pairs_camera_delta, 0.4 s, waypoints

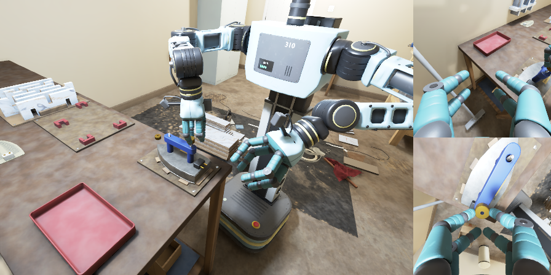R -31 -1 619, 7 83 56, 10 -56 82, 21, tips 18 -18 131, 19 19 131, -19 9 128, -19 -9 128. L 85 75 450, -82 55 13, -26 -56 79, 44, tips 19 30 131, 19 -30 131, -19 -30 131, -19 30 131. Base. Camera 491, 5 -82 -57

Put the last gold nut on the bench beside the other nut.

R: position x=-32 y=-17 z=+8 rotation rx=-0.7 ry=+12.3 rz=+8.5 grip=-15 thumb thumb_x=+0 thumb_y=+7 thumb_z=-2 index index_x=+2 index_y=-10 index_z=-3 middle middle_x=+0 middle_y=+2 middle_z=+0 ring ring_x=+0 ring_y=-2 ring_z=+0 | L: position x=+0 y=+0 z=+0 rotation rx=+0.2 ry=+0.1 rz=-0.1 grip=+1 thumb thumb_x=+0 thumb_y=+0 thumb_z=+0 index index_x=+0 index_y=+0 index_z=+0 middle middle_x=+0 middle_y=+0 middle_z=+0 ring ring_x=+0 ring_y=+1 ring_z=-1 | base forward=+0 left=+0 turn_left=+0.0
